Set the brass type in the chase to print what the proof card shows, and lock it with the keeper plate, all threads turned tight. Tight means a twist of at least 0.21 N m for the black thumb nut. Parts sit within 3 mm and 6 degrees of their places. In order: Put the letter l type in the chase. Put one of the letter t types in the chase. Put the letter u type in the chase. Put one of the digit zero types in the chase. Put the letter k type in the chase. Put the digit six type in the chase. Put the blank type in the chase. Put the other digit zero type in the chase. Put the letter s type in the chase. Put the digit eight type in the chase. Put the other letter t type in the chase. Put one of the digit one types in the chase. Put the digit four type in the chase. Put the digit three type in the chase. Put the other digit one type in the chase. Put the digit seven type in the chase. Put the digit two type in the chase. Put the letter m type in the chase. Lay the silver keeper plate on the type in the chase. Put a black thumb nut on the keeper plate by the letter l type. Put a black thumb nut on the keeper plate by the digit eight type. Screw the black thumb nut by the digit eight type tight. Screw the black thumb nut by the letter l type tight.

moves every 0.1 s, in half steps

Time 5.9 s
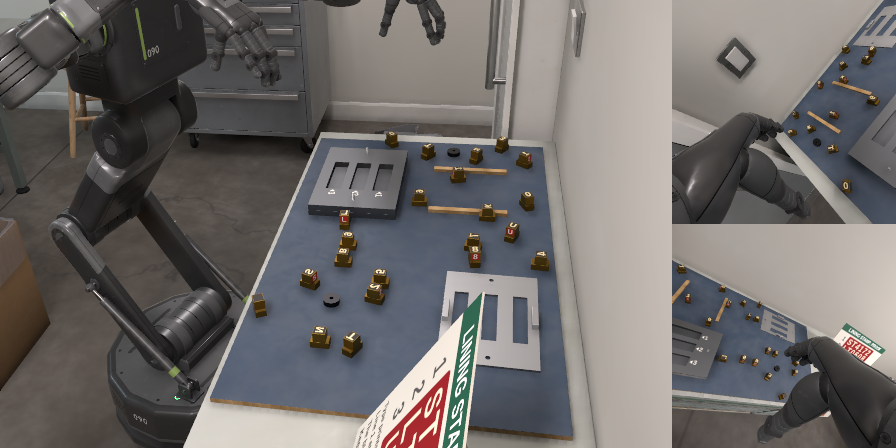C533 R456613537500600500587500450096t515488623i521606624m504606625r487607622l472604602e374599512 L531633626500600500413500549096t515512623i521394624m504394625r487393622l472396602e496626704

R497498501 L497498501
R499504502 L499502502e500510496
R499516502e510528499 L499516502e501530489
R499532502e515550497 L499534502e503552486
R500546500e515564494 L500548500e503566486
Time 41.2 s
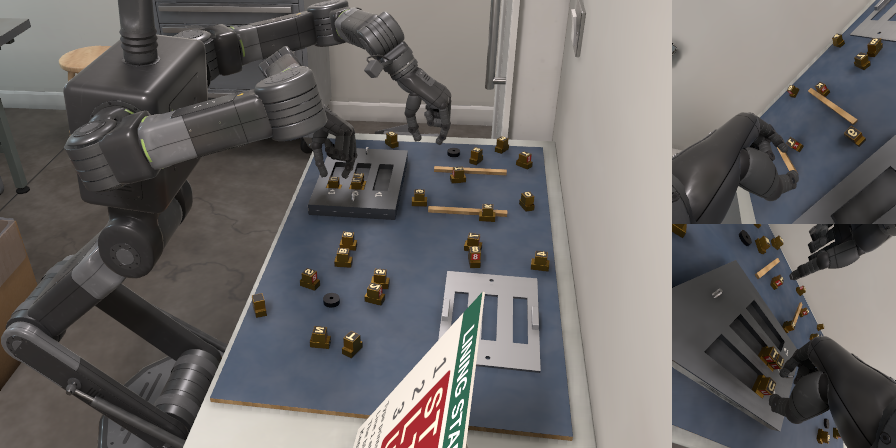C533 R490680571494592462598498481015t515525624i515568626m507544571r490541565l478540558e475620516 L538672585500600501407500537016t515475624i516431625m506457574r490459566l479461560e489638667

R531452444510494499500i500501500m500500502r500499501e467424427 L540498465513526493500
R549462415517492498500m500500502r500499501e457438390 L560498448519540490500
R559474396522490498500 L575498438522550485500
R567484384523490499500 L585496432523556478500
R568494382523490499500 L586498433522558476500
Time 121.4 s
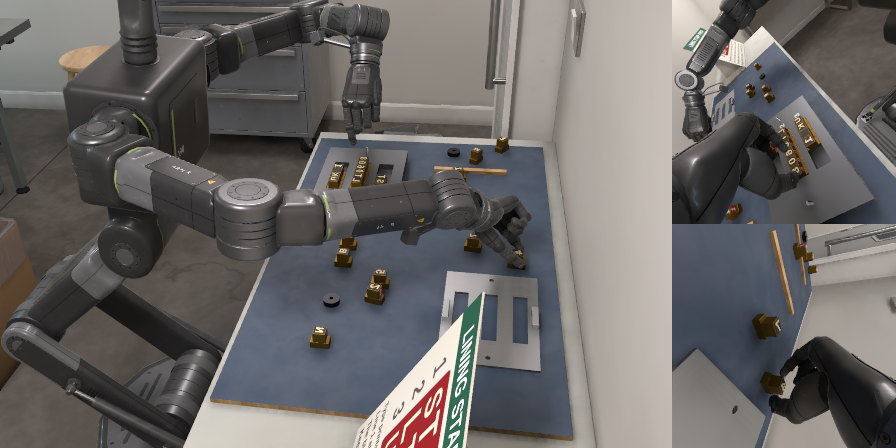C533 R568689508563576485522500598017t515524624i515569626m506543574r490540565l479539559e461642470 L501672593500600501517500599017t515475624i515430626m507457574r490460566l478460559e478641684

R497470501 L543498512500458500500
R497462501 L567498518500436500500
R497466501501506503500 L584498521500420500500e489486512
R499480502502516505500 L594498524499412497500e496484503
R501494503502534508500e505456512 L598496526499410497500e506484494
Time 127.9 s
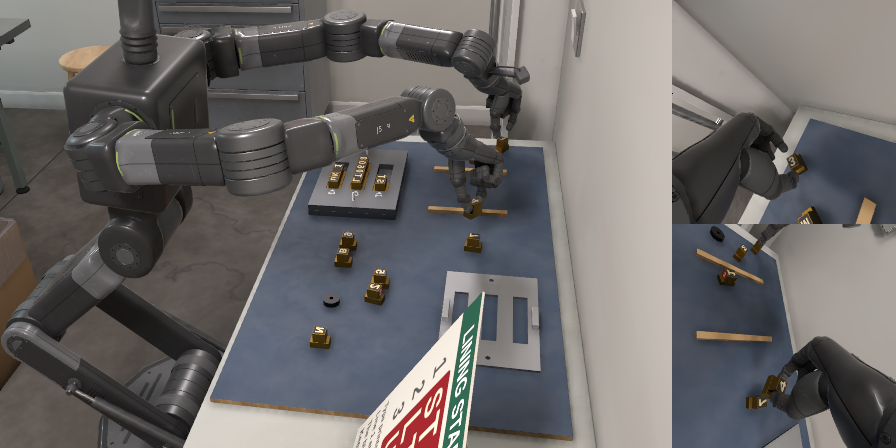C533 R550675530512597479573506568008t515530625i516559626m507545563r490542556l478542551e464623479 L581682612500600499429500430017t515475624i515430626m507457574r490460566l479461560e497636640

R441500570499408506500
R442500569498408508500e518532521
R441498570498408508500e526526537
R441498570497408505500e526524544
R441500570495408504500e530520557
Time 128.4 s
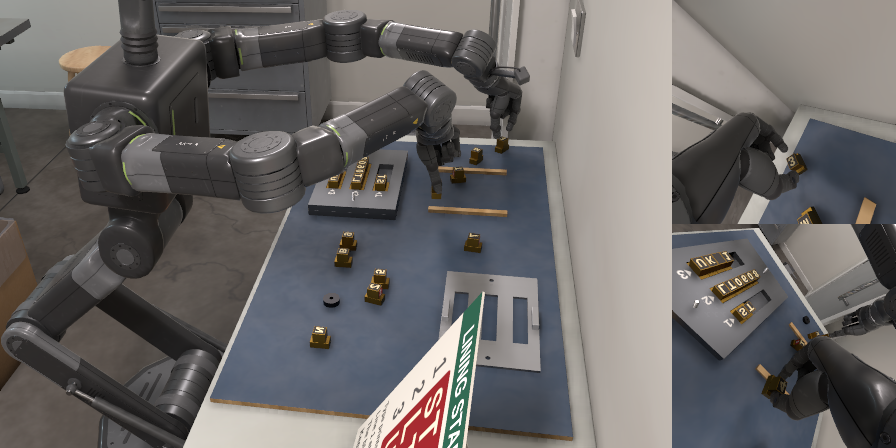C533 R536675548520597490498510599008t515530625i516559626m507545563r490542556l478542551e468631483 L581682612500600499429500430017t515475624i515430626m507457574r490460566l479461560e497637640

R442500569495408504500e530516566
R441498570494408503500e530510578
R441498570495408502500t502513496r500501500e528506583
R442498569495410502500e523500588
R444500565494414499500e520498588
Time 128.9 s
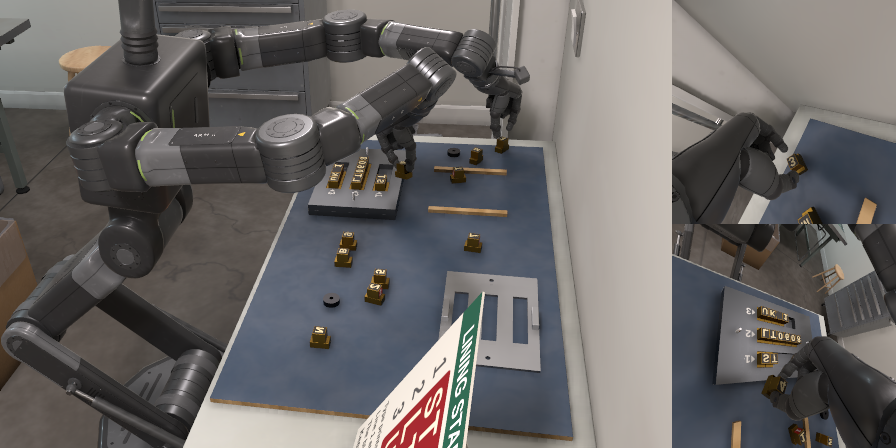C533 R523675565522597502430514570007t515530625i516559626m507545563r490543556l478542551e475633502 L581682612500600499429500430017t515475624i515430626m507457574r490460566l479461560e497636640

R450498559495420497500e514498583
R460504544496438498500e509502564
R473512529498458499500e504504543
R486510513498478499500
hold
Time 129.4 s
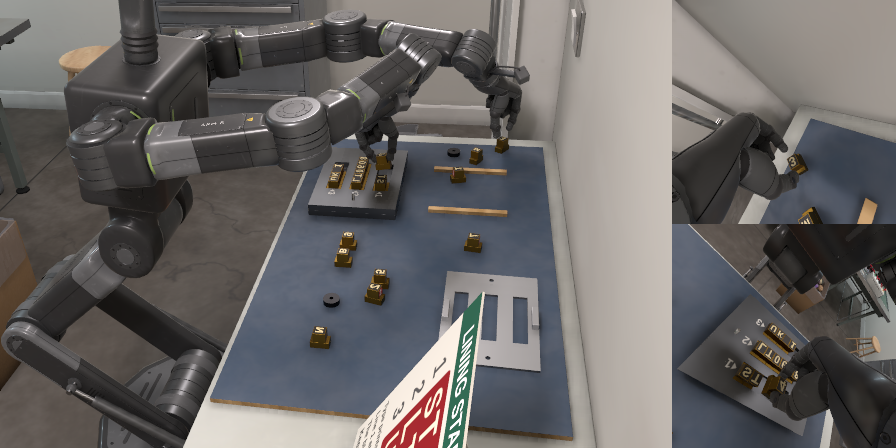C533 R513677578520597511404517520007t516530624i516560626m507545563r490543556l478542551e477633516 L581682612500600499429500430017t515475624i515430626m507457574r490460566l479461560e497636640

R496498498
R496498498
R496500498 L497498501
R498514499497498505500 L498508508502498501500
R500526500493496508500 L500520513
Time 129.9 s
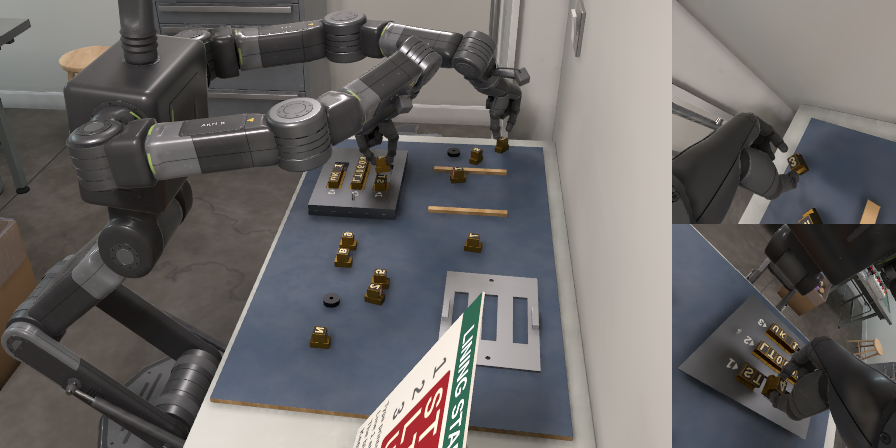C533 R513680578517598510403515519007t516530624i516559626m507545563r490543556l478542551e477633517 L581684613500600500430500429017t515475624i515430626m507457574r490460566l479461560e497637640

R499528502495496504500 L501528510
R497518501 L500526504
R493508496500500500500 L496518498
R494502494502500505500 L496508495501500498500t500497500i500505500
R500500496504500518500 Lt500495500i500507500
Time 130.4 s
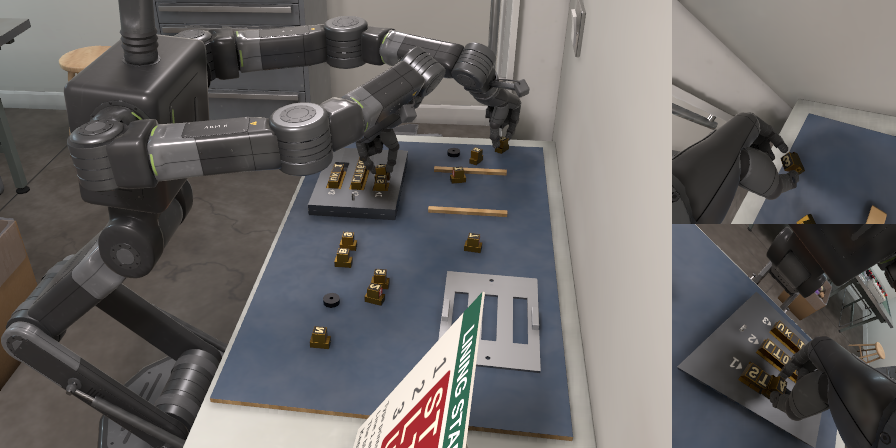C533 R513684578513599509402511517007t516530624i516559626m507545563r490543556l478542551e478636519 L581689614500600500430500429014t515474624i515432626m507457574r490460566l479461560e497640641

R504504497505500528500 Lt500495500i500507500
R504506497504500522500 L497498501t500495500i501508499
R501506494500500512500 Lt500498500i501507500
R498502492 Lt500501500i501507500
R497500489 Lt500495499i500504499m500500499l500500499
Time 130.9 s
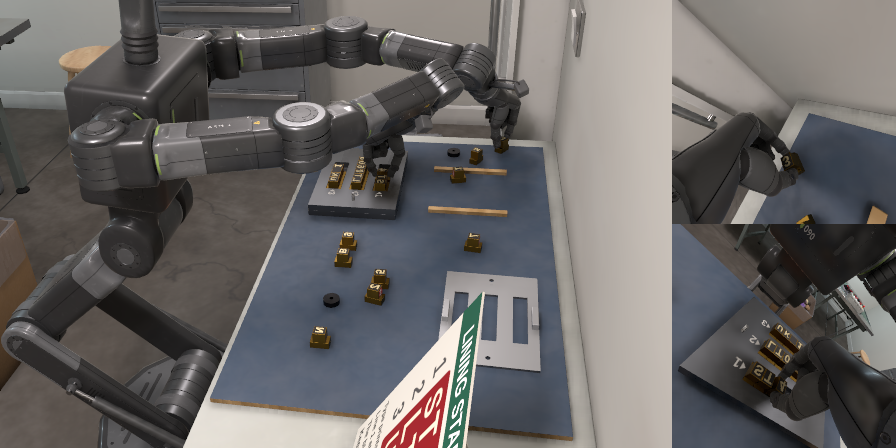C533 R514686577499599511402497518008t516529624i516559626m507545563r490543556l478542551e477640527 L582689614500600500430500429009t515473625i516440627m507457574r490460566l479461560e497640641

L496498498t501490497i501508496m500500497r500500498l500499498
Lt501485496i501510496r500500497l501500497
Li502510496m500500497l501500497
Li502512496m500500497r500500497l501500497
L498494499m500500497r500500497
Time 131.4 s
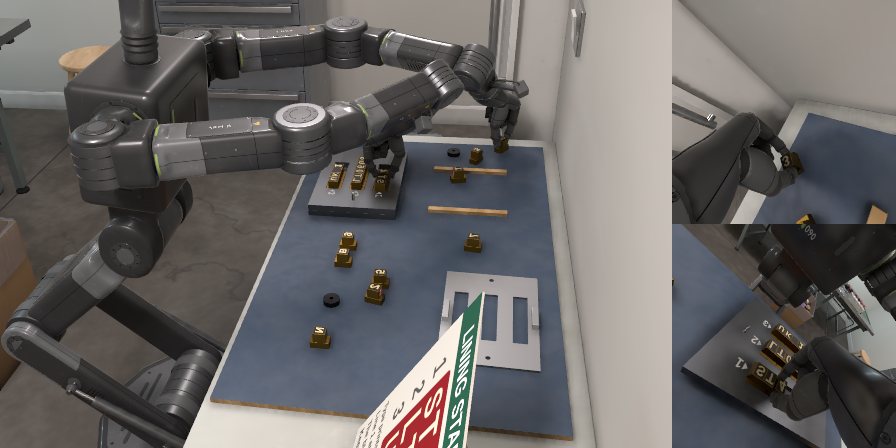C533 R514686577499599511402498518008t516529624i516559626m507545563r490543556l478542551e478640527 L581689614500600500430500429007t515470624i516440625m507457570r490460562l479461556e497640641

L498484499m500500497l500500498
R496498498t502510498i501490497 L496470498m500500497r500500497l500500498
Rt500503499i500497499 L496454498
Rt500499500i500501500 L495442497500502500500m500500497r500499497l500499498
R496496498t500499500i500501500 L487444495502514501500
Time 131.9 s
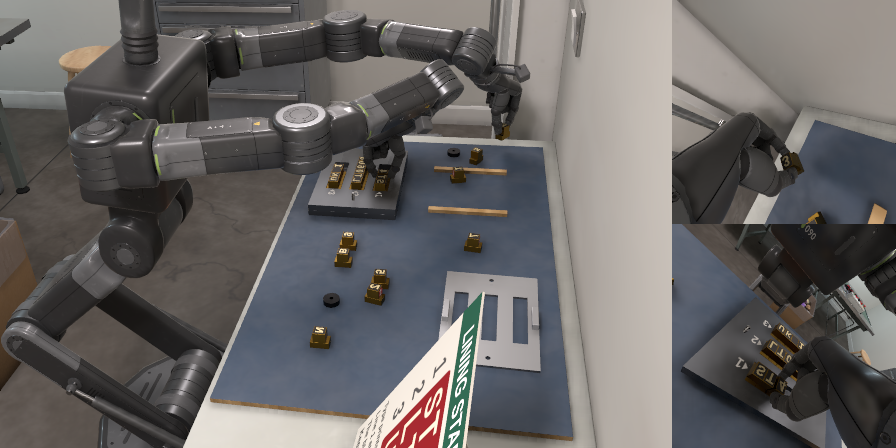C533 R514686577500599511402498518009t515528625i516560626m507545563r490543556l478542551e478640527 L581681614500600500429500429007t515470624i516440625m507456567r491460559l479461553e497637641

R496492498t500498500i500502500 L474452493503530499500m500500497l500499498e492476544
R496474498t500498500i500502500 L454472489503554499500m500499498r499499499e480484583
R497454496500502500500 L438488484503576499500e471498603
R499444486500514500500t500494500i500508499m500499503r500499502l500499502e499462481 L428498481504590497500e462508607
R500448470500530500500t500496500m500500504r500497504l501498503e499462447 L426498478504594497500m500499499r500499499l500499499e458512598
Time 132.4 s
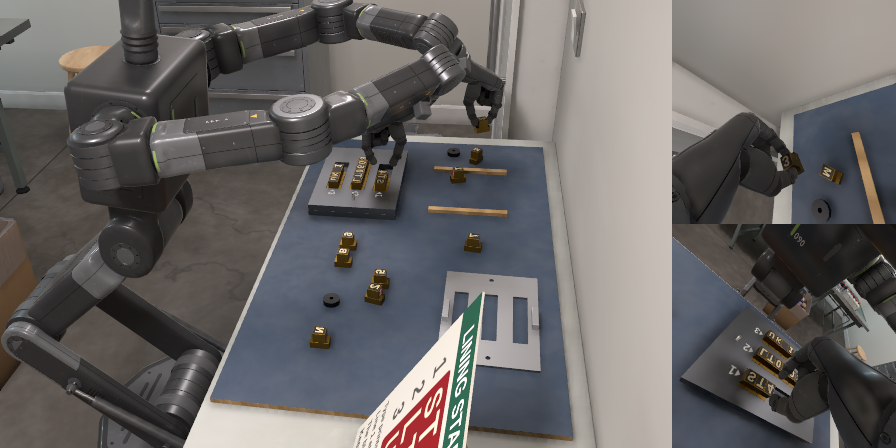C533 R514677575500599511403498525016t515524625i516566626m507544564r490542557l478541552e477635525 L568675611503600503401503484007t515470624i516440625m507455564r490459557l479459551e491634663

R505458446497554501500t500499500i499506499m500497506r500497505l501498506e497472405 L424496477504596497500e452514588
R508472427497574501500i499502500m500499507r500499506l500499504 L425498475502598496500e453516579
R512482415497588501500m499500506r500500504l500500503 L426498478500598496500
R513492414498594504500m499501505r500501503l500500502 L425496480500598496500
R513498414498594504500i500499500m500500502r500500502 L424496481498596495500
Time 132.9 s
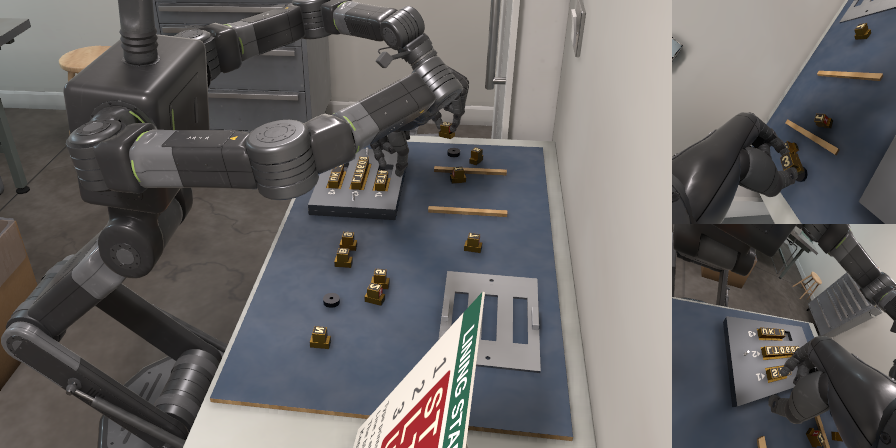C533 R517672555505600505445498583017t515524625i515570626m506543573r490541564l478540558e472631492 L548675605509600501426506567008t515470624i516440625m507455563r490458556l478459551e480638682

R513498414498594504500m500500502r500500502l500500502 L425498482497596496500
R513498414498594504500e434492391 L428498481496598495500
R513498414500596504500r500500501l501500501e431482405 L429496480496598495500e499520502
R513498414500596504500e430476419 L428496481495598497500e507518490
R514496412500594504500e432472433 L426496480494598499500e520518477
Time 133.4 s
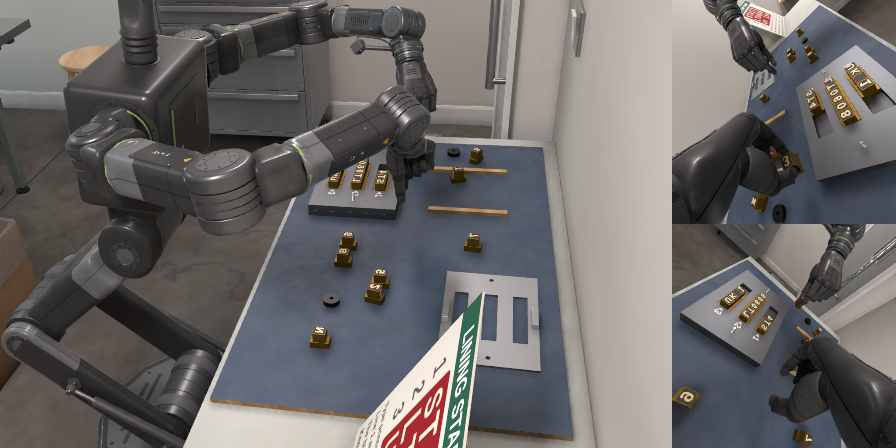C533 R521672532503600500528500596017t515524625i515570626m506543574r490540566l479540559e455628465 L529675600510599489505510599008t515470624i516440625m507455563r490458556l478459551e477643686

R512498415502590505500l500499500e437472448 L427500479493598501500e527520467
R512498424503584504500e446472461 L429500480493598501500e536516456
R509498441501564503500e461476475 L429498480495598502500e541512445
R505498462502544501500 L429498480495598502500e542512439
R502498480500522500500 L429498480494598503500e542510432
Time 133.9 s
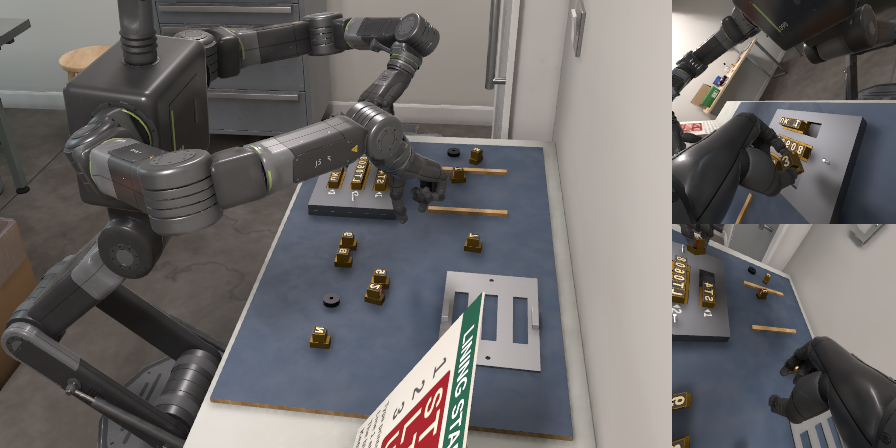C533 R524672517500600501577500564017t515524625i515570626m506543574r490540566l479539559e442622456 L510676595496598481580514558008t515470624i516440625m507455563r490458556l478459551e485647675

L430498478495596504500t503487496r500499499e540508426
R497496501500500500500 L432498479495594504500e538506423
R497498501 L438500480497586505500e532498429
L450506484497568505500t501488497e523486444
L465510490500544504500e515482465
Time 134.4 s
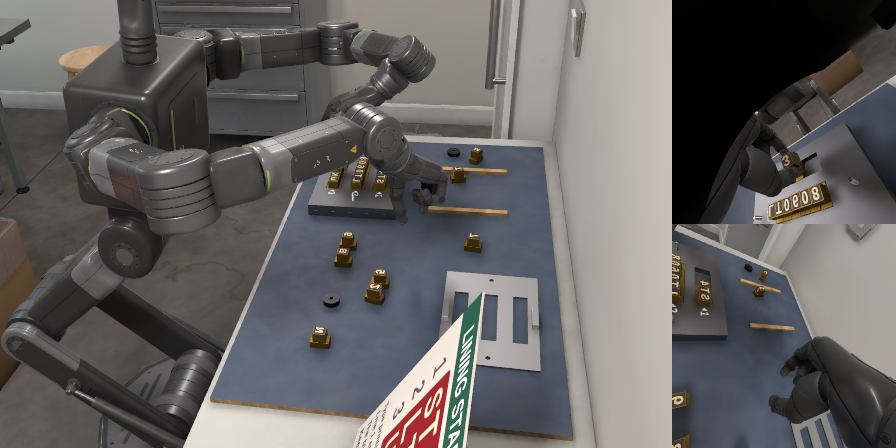C533 R524672516500600501578500563017t515524625i515570626m506543574r490540566l479539559e442621456 L494676591480597486598518489008t516470624i516440625m507455563r490457556l478459550e493646658

L481506497501522503500e508488481
hold
L499498502
L499498502500500500500
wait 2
R499498502 L499500502
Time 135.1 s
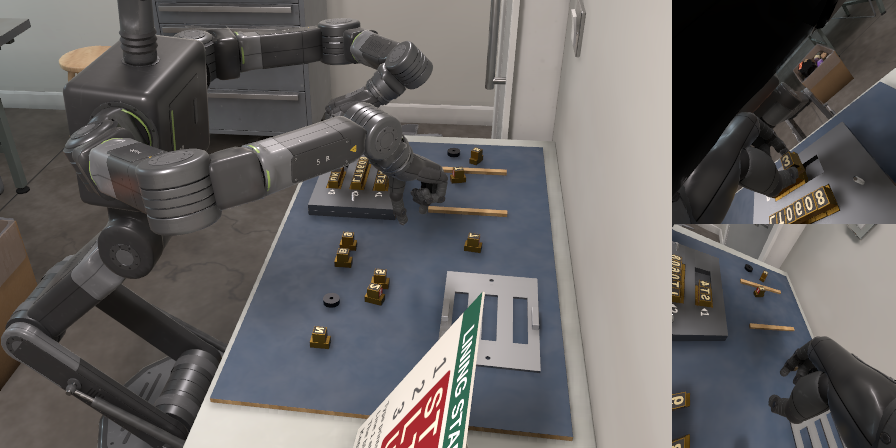C533 R524672516500600501577500563017t515524625i515570626m506543574r490540566l479539559e442621456 L492677590478597488597519483008t516470624i516440625m507455563r490457556l478459550e494645656

hold
hold
hold
L501498503498506499500
L502502505498512499500e502488492
L501514503498510499500e502484496
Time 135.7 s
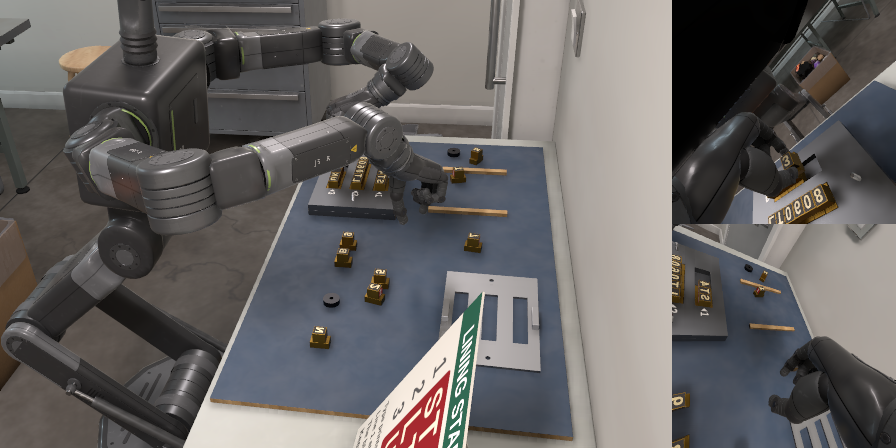C533 R524672516500600501577500563017t515524625i515570626m506543574r490540566l479539559e442621456 L493678591478597488596519479008t516470624i516440625m507455563r490457556l478459550e494644655

L499524502e501496498
L497526501e500508500
L499516502
L500510500499500497500
L503502499499500493500t500487496e500488500
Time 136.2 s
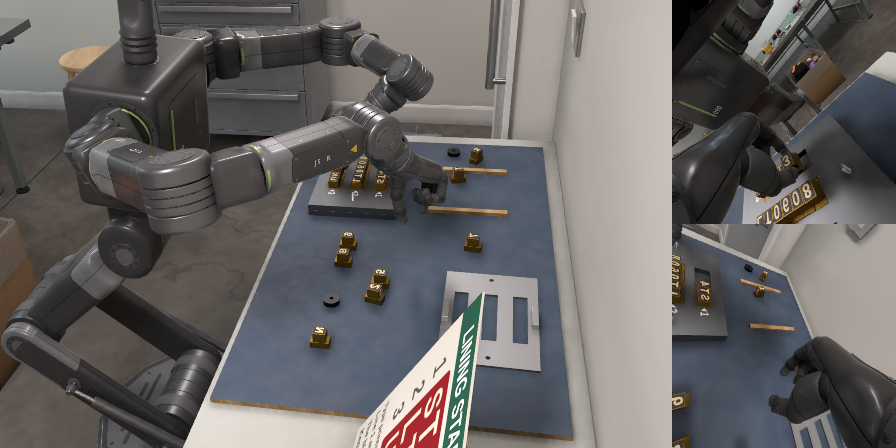C533 R524672516500600501577500563017t515524625i515570626m506543574r490540566l479539559e442621456 L493684591479597488596518477008t516470624i516440625m507455563r490457556l478459550e494645655

L496502500497500480500e496470516
L490504501495500472500
L490506501496500478500t499489497
L494504499498500487500
L496504495
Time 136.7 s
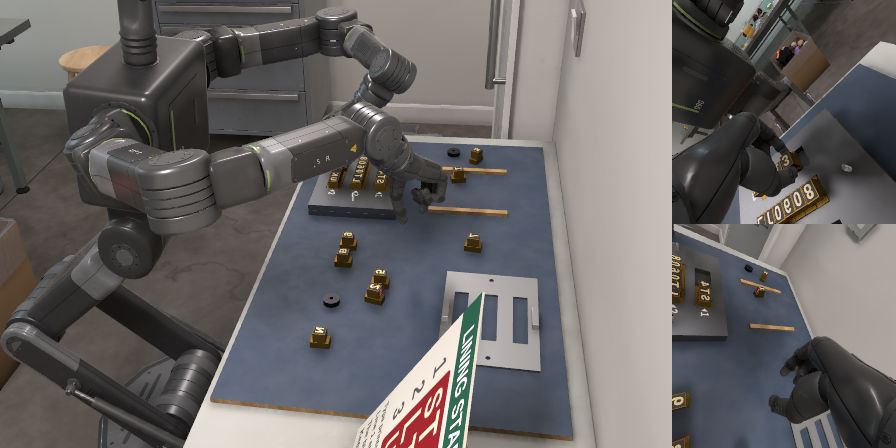C533 R524672516500600501577500563017t515524625i515570626m506543574r490540566l479539559e442622456 L493685590495599486597502477007t515470624i516440626m507455563r490457556l478459550e493640659

L496502495
L496498495
hold
hold
L497498501
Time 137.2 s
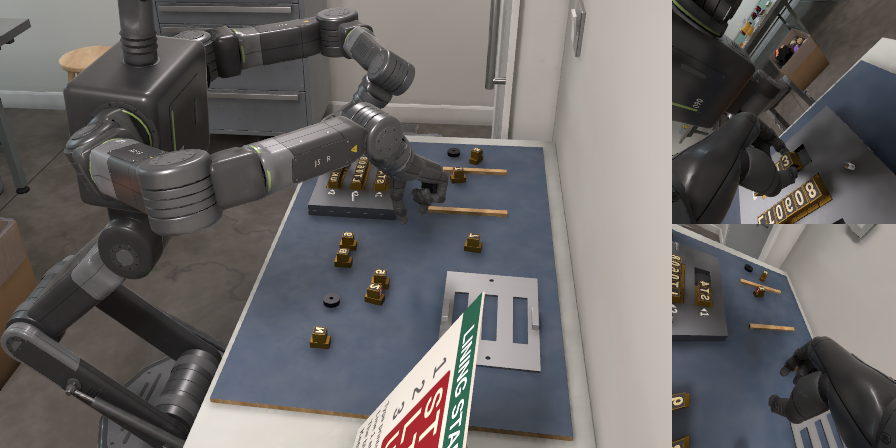C533 R524672516500600501577500563017t515524625i515570626m506543574r490540566l479539559e442622456 L492686590495599486597501477007t515470624i516440626m507455563r490457556l478459550e493641658

Lt500491498i502510497
Lt500497499i501503499
Lt500501500i500499500
Lt500501500i499499500
Lt500502500i499498500
